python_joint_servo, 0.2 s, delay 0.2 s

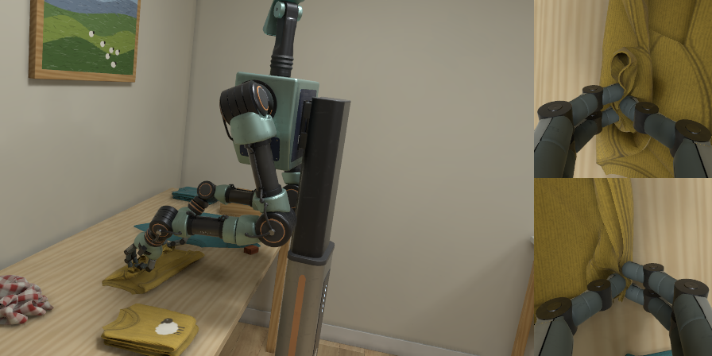R joints -18 -6 106 17 -62 -12, 422 -131 30, 45 34 -83, 88 -1 48, 0, tips 0 -6 143, 12 7 146, -12 8 146. L joints -26 -8 112 19 -55 -16, 397 127 42, 54 -34 -77, -83 -4 -56, 0, tips 0 6 142, 12 -7 145, -12 -8 146. Torso joints 825. Base. Camera -328 1425 646, 25 -95 -19, -95 -28 12
right.servo_j([-0.312, -0.110, 1.856, 0.301, -1.084, -0.213])
right.gripper.move(0.000)
right.move_thumb(0.000, -0.006, 0.143)
right.move_index(0.012, 0.007, 0.146)
right.move_middle(-0.012, 0.008, 0.146)
left.servo_j([-0.449, -0.136, 1.950, 0.337, -0.960, -0.277])
left.gripper.move(0.000)
left.move_thumb(0.000, 0.006, 0.142)
left.move_index(0.012, -0.007, 0.145)
left.move_middle(-0.012, -0.008, 0.146)
torso.move(0.825)
base.move(0.000, 0.000, 0.000)

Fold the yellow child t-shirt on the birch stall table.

right.servo_j([-0.265, -0.111, 1.860, 0.281, -1.165, -0.177])
right.gripper.move(0.001)
right.move_thumb(0.000, 0.000, 0.141)
right.move_index(0.012, 0.001, 0.143)
right.move_middle(-0.012, 0.000, 0.143)
left.servo_j([-0.290, -0.133, 1.958, 0.282, -1.200, -0.211])
left.move_thumb(0.000, -0.012, 0.132)
left.move_index(0.012, 0.009, 0.137)
left.move_middle(-0.012, 0.009, 0.137)
